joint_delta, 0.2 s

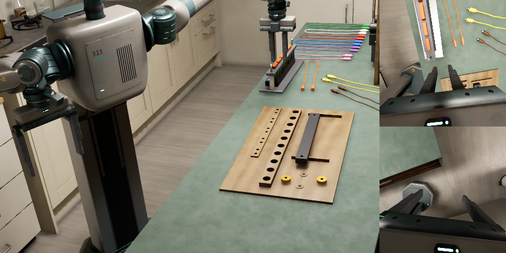R joints 125 70 -107 121 108 -98 51, 456 -392 267, 0 0 -100, 0 -100 0, 128. L joints 80 116 -77 120 -84 91 -58, 252 648 163, 0 0 -100, 88 47 0, 35. Torso joints 703. Base. Camera 1668 -799 960, -73 50 -47, 61 78 -11

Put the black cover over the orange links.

R495503497505494507501500 L516408484516485499614501 T507 B500500500
